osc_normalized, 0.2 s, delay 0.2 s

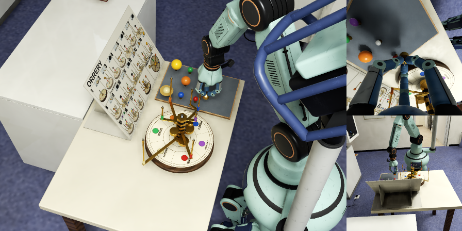R 307 -237 93, 0 -1 -100, -40 92 -1, 5, tips 0 -10 146, 9 6 146, -9 5 146. Base. Camera 113 698 1265, 19 -54 -82, -92 -38 4

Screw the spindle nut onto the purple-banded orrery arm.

[-0.002, -0.001, 0.187, 0.000, 0.000, 0.000, 1.00, 0.000, 0.000, 0.000, 0.000, 0.000, 0.000, 0.000, 0.000, 0.000, 0.000, 0.000, 0.000]
